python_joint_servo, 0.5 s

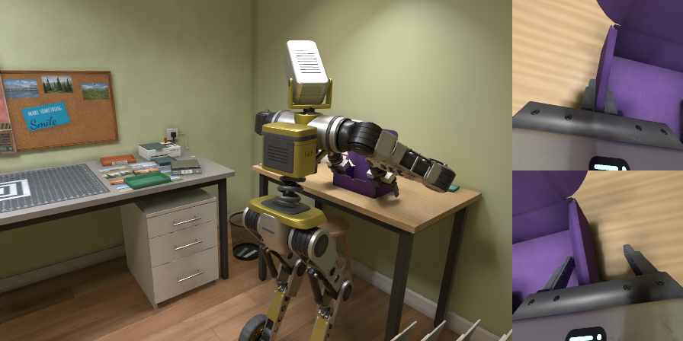R joints 54 40 -78 117 26 -87 83, 462 -139 25, 57 -8 -82, -14 -99 -1, 91. L joints 84 34 -109 109 41 -63 85, 495 94 24, 56 -8 -83, -14 -99 0, 9. Torso joints 357. Base. Camera -928 -712 531, 67 68 -29, 71 -70 1
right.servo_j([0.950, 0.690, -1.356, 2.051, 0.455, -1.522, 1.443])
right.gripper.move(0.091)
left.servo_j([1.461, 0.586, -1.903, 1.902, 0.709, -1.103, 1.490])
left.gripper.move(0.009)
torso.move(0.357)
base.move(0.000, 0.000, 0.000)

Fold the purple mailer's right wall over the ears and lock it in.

right.servo_j([0.941, 0.642, -1.370, 2.006, 0.436, -1.524, 1.448])
right.gripper.move(0.090)
left.servo_j([1.453, 0.587, -1.907, 1.903, 0.681, -1.097, 1.503])
left.gripper.move(0.005)
